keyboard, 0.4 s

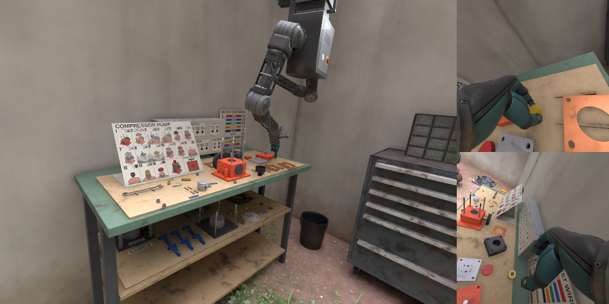R 192 21 1620, 0 100 -1, -96 0 -29, 60, tips 15 9 124, 21 84 126, 4 85 125, -12 85 122. L 345 370 1473, 0 100 0, -30 0 -95, 8, tips 19 -31 124, 15 -63 125, 6 -44 65, -10 -42 57. Base. Camera 425, 2 24 97, 100 -6 0

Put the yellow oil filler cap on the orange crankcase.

L> d1 r22 x8 thumb -3 0 -1 index 0 1 -1 middle 0 -1 -1 ring 0 -1 -1
